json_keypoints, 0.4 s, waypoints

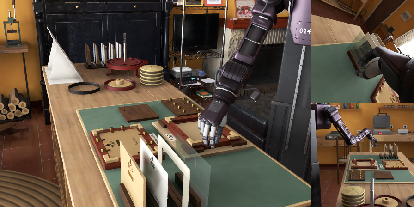R 584 -175 146, 1 -2 -100, 98 -19 1, 17, tips 13 24 105, 19 54 105, 5 54 105, -8 34 55, -18 33 50. Base. Camera 1389 79 568, -82 -45 -35, -49 87 2
{"arm": {"points": [582.5, -172.6, 265.7, 565.5, -171.2, 145.4, 602.2, -178.2, 145.9], "thumb": [12.6, 24.1, 104.6], "index": [19.4, 54.3, 105.2], "middle": [5.0, 53.7, 105.1], "ring": [-8.2, 33.5, 55.2], "little": [-17.7, 32.6, 49.6]}, "base": [0.0, 0.0, 0.000]}

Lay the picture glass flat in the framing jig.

{"arm": {"points": [663.9, -205.4, 295.0, 649.7, -193.8, 175.0, 678.1, -217.0, 175.0], "thumb": [12.6, 24.4, 105.1], "index": [19.4, 54.2, 105.2], "middle": [5.1, 53.8, 105.3], "ring": [-8.2, 33.4, 55.1], "little": [-17.6, 33.1, 49.7]}, "base": [0.0, 0.1, 0.000]}
